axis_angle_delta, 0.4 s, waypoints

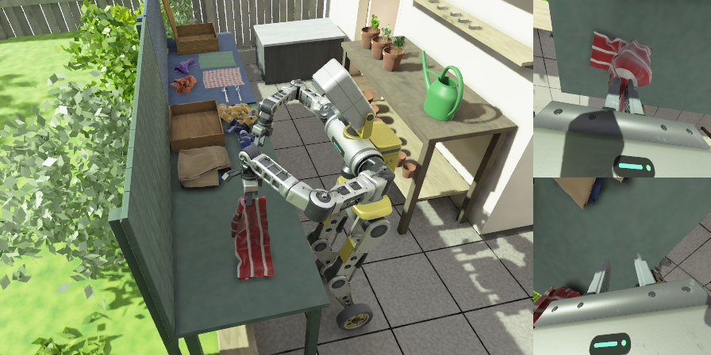R 362 -316 1030, 26 1 -97, -71 -67 -20, 40. L 504 103 1108, 9 1 -100, -11 -99 -2, 10. Base. Camera 677 1097 2112, -18 -73 -66, -96 26 -3

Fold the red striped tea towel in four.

right position: -0.3 -0.3 0.0; rotation: 0.00 0.00 -1.00 0.8
left position: 0.7 -3.3 0.0; rotation: 0.03 0.03 -1.00 3.7; gripper: 0.5
base: 0.0 0.0 3.1
